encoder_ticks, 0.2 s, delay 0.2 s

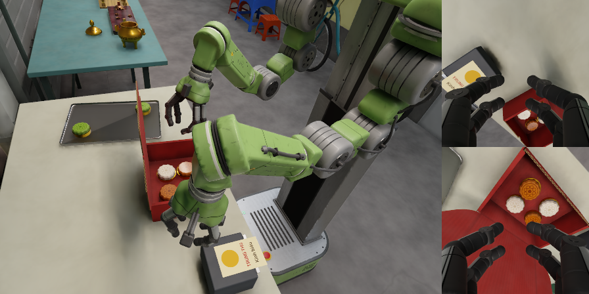R joints -16 -18 72 82 118 150 9, 503 -74 206, 36 10 -93, -56 82 -13, 30, tips 19 -23 146, 18 23 146, -18 23 146, -18 -23 146. L joints 11 12 74 37 120 159 -114, 584 261 222, 13 -12 -98, 78 -61 17, 30, tips 18 23 147, 18 -23 147, -18 -23 147, -18 23 146. Torso joints 688. Base. Camera 674 520 722, -33 -64 -69, -92 38 9
1861,1844,2863,2982,3391,3754,2150,30,19,-23,146,18,23,146,-18,23,146,-18,-23,146,2175,2180,2892,2471,3410,3853,750,30,18,23,147,18,-23,147,-18,-23,147,-18,23,146,688,0,0,2048

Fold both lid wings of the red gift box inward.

1999,1828,2922,2968,3497,3729,1894,20,19,-20,146,18,19,145,-18,19,146,-18,-19,146,2108,2328,2808,2441,3424,3928,979,30,18,23,147,18,-23,147,-18,-23,147,-18,23,147,688,0,0,2048
